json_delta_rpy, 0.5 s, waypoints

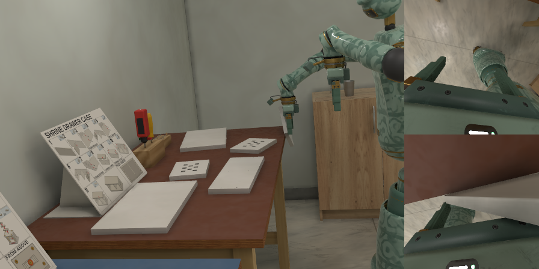R 507 -281 816, -1 -2 -100, 0 -100 2, 100. L 318 319 1020, 0 0 -100, 0 -100 0, 110. Base. Camera 377 1929 1297, 24 -95 -21, -97 -22 -11

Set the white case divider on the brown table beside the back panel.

{"right": {"position": {"x": 2.2, "y": 0.5, "z": -0.5}, "rotation": {"roll": 0.9, "pitch": -0.2, "yaw": 0.2}}, "left": {"position": {"x": 0.4, "y": 0.2, "z": -0.5}}, "base": {"forward": 0.1, "left": 0.0, "turn_left": 0.0}}
